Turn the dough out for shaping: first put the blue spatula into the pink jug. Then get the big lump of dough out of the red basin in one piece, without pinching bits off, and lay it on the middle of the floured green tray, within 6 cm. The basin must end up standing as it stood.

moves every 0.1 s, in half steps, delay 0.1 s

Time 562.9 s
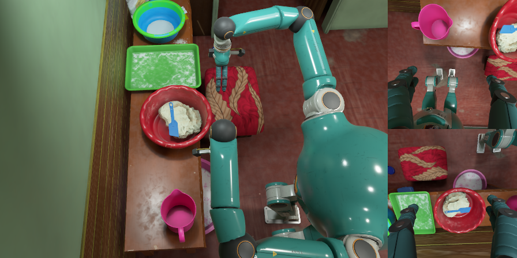C562 R517757444499600500508500400126t500425646i512574647m488574647e587713470 L514755347501600500492500600126t500575645i512426647m488426647e523708274

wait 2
R500500502
R499502504500498500500
R498502508
R497502512500498502500
R497502514500496502500e503510503
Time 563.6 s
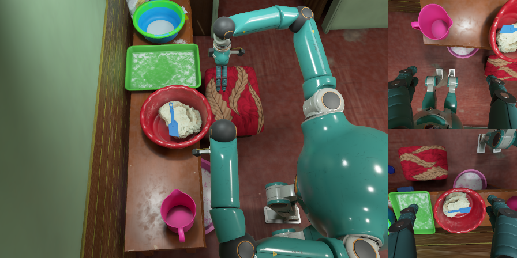C562 R517757445499600500509500400126t500425646i512574647m488574647e588713470 L514755347501600500492500600126t500575645i512426647m488426647e523708274

R496504516498494501500e503516505
R496506518498494501500e503516505
R495508521499494504500e505512503
R494508523499492504500e505514503
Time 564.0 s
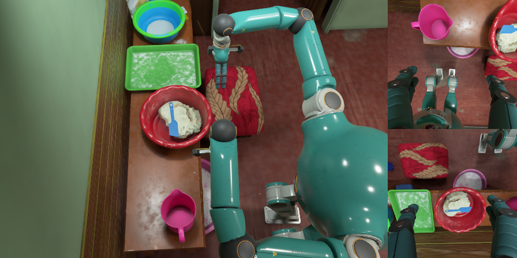C562 R516758448498600499513499401126t500425646i512574647m488574647e588715470 L514755347501600500492500600126t500575645i512426647m488426647e523708274

R494510525498490501500e503520505
R492512525497490503500e501520504
R492516525497490503500e501520504
R492518527497488503500e499522504
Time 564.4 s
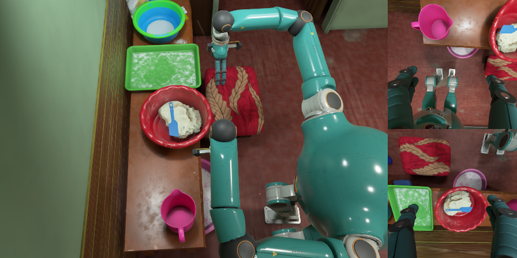C562 R514760454496600497519498402126t500425646i512574647m488574647e589719471 L514755347501600500492500600126t500575645i512426647m488426647e523708274

R490520526497486503500e499524504
R490524526498486501500e497528503
R488526524498484501500e489534504
R487528522495482503500e489538504
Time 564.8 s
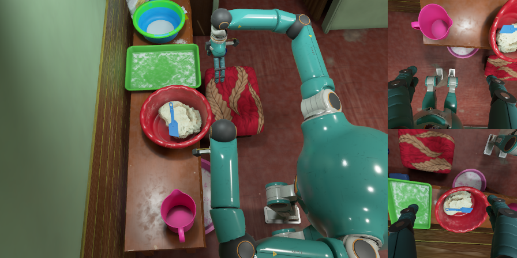C562 R512764460494600494529496404126t500425646i512574647m488574647e588724472 L514755347501600500492500600126t500575645i512426647m488426647e523708274

R483530519495482503500e489532502
R482536516495480503500e484530500
R478536513495478503500e484536500
R477536509497476503500e478536497 Le500500498
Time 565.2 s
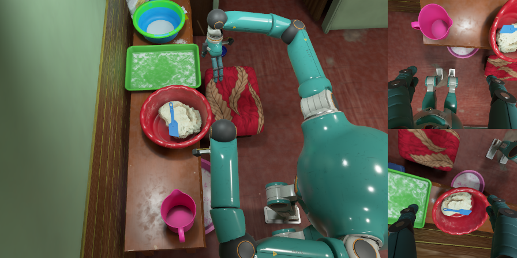C562 R509771464494599490542493410126t500425646i512574647m488574647e585732472 L514755347501600500492500600126t500575645i512426647m488426647e523708274

R476538505498476501500e474534496 Le500500500
R473538500498474501500e473534494
R470538497498472501500e465530492
R467538492498472501500e465528490
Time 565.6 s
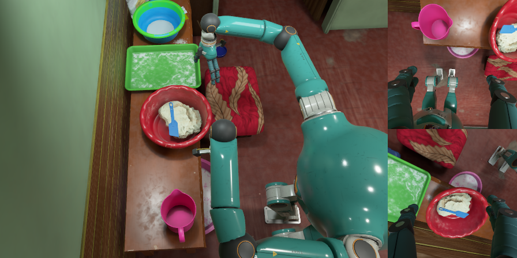C562 R504779465495599486559492419126t500425646i512574647m488574647e580739472 L514755347501600500492500600126t500575645i512426647m488426647e523708274

R466534488497472503500e463526489
R464530485498470501500e460522486
R463528483500468502500e460522485
R461524481501468502500
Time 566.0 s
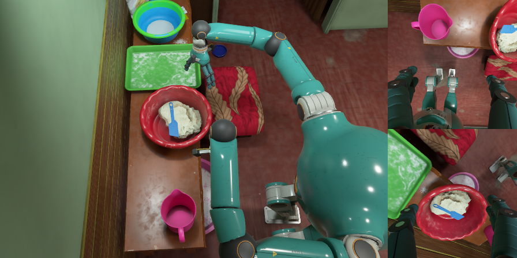C562 R496787463498599484575491434126t500425646i512574647m488574647e571744469 L514755347501600500492500600126t500575645i512426647m488426647e523708274

R462522479501468502500
R460516478501468502500
R460512476503468503500e455500481
R460508476505470503500e457492482
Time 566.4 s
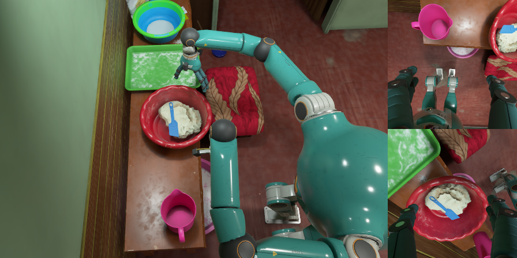C562 R487792458501599485590492457126t500425646i512574647m488574647e559747464 L514755347501600500492500600126t500575645i512426647m488426647e523708274

R462502479505472503500e461494481
R464500479506472501500e462494479
R466498480506472501500e464492479
R467494482506474501500e468490480
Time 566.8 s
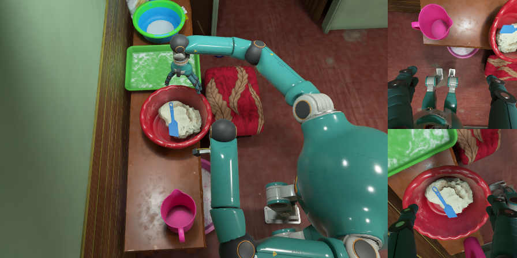C562 R480792454503599489597495475126t500425646i512574647m488574647e552746460 L514755347501600500492500600126t500575645i512426647m488426647e523708274

R469490482506476501500e470488481
R471488485508476502500e474488481
R474488488507478504500e477484486
R478488491506482501500e479486485
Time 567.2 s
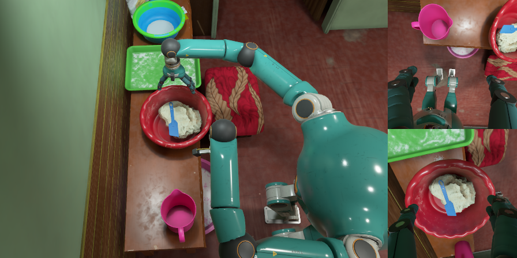C562 R472790450503600495600496496126t500425646i512574647m488574647e544743455 L514755347501600500492500600126t500575645i512426647m488426647e523708274

R480486491506484501500e481488485
R481488492506486501500e482486488
R483490494506488501500e486486490
R487488495504490501500
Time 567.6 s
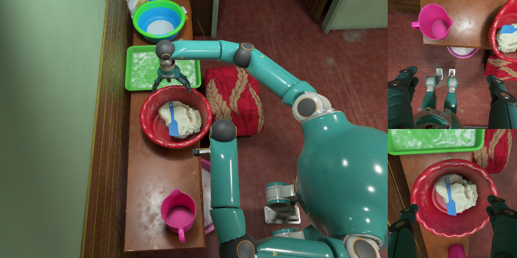C562 R469788449503600499600497507126t500425646i512574647m488574647e540741453 L514755347501600500492500600126t500575645i512426647m488426647e523708274

R491490496502492500500
R494494499502494500500
R496498499502496500500
R498498500
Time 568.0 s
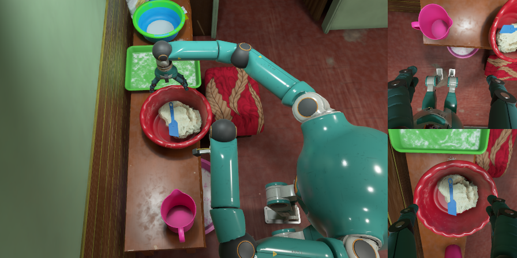C562 R466786448503600502599497513126t500425646i512574647m488574647e538739451 L514755347501600500492500600126t500575645i512426647m488426647e523708274

hold
hold
R500508500t500506500i500494500m500494500
R500516500t500512500i500488500m500488500
R500522500i500489500m500489500
